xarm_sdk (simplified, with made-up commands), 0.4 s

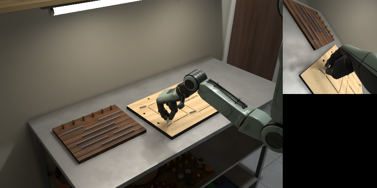R 507 71 65, 7 -20 -98, 94 33 0, 0, tips 20 47 148, 31 64 150, 8 65 149, -14 51 67. Camera -299 771 798, 71 -49 -50, -57 -82 -1
arm.set_servo_cartesian([506.9, 71.0, 64.6, 180.0, 12.0, 109.4])
arm.set_gripper_position(0)
arm.move_thumb(19.6, 47.5, 148.2)
arm.move_index(31.0, 64.0, 149.6)
arm.move_middle(8.3, 64.9, 148.7)
arm.move_ring(-13.6, 51.3, 67.4)

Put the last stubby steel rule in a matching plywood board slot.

arm.set_servo_cartesian([504.7, 70.8, 55.6, 186.7, 12.3, 107.4])
arm.move_thumb(20.6, 55.4, 145.8)
arm.move_index(30.1, 59.8, 148.0)
arm.move_middle(8.0, 62.3, 147.5)
arm.move_ring(-13.5, 50.9, 67.6)
